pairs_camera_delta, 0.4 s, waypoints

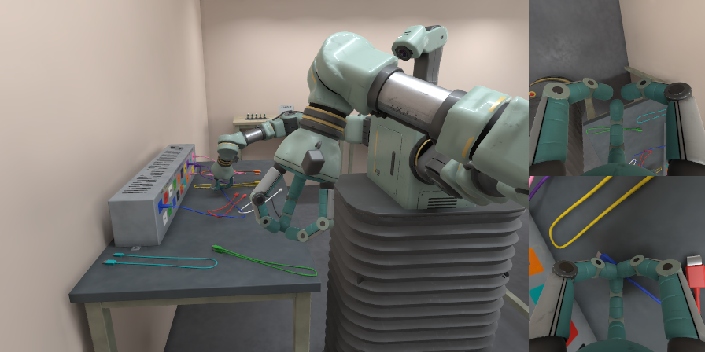R -193 52 1396, -24 71 66, 46 69 -56, 0, tips 0 -6 131, 7 2 132, -6 2 132. L 24 82 466, -34 93 14, -86 -24 -45, 12, tips 0 14 132, 12 -7 132, -12 -7 133. Base. Camera 487, -2 -95 -30

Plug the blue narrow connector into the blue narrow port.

R: position x=+0 y=-15 z=-5 grip=+17 thumb thumb_x=+0 thumb_y=+16 thumb_z=-14 index index_x=-24 index_y=-12 index_z=-25 middle middle_x=+24 middle_y=-13 middle_z=-24 | L: position x=+0 y=+1 z=+0 grip=+1 thumb thumb_x=+0 thumb_y=+0 thumb_z=+0 index index_x=+0 index_y=+0 index_z=+0 middle middle_x=+0 middle_y=+0 middle_z=+1 | base forward=+0 left=+0 turn_left=+0.0
